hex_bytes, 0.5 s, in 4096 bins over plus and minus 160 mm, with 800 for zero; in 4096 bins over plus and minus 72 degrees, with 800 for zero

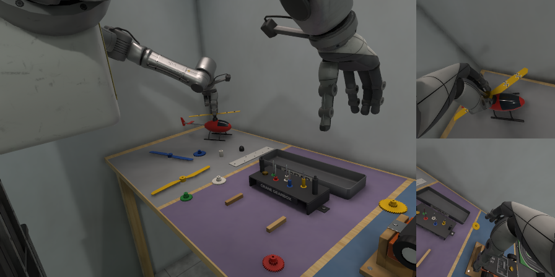R 227 151 464, 0 100 0, 83 0 56, 104, tips 9 -10 133, 25 112 135, 7 113 135, -11 113 131. L -7 301 1168, 0 100 0, 1 0 -100, 15, tips 16 -37 133, 26 -68 135, 6 -68 134, -11 -45 61. Base. Camera 424, -4 34 94, 99 12 0

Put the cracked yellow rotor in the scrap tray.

80080080080080080000080080080080080080080080080080080080080480055F800800800FED8007F47F77FA81480580180A7F48007F27F7800800800
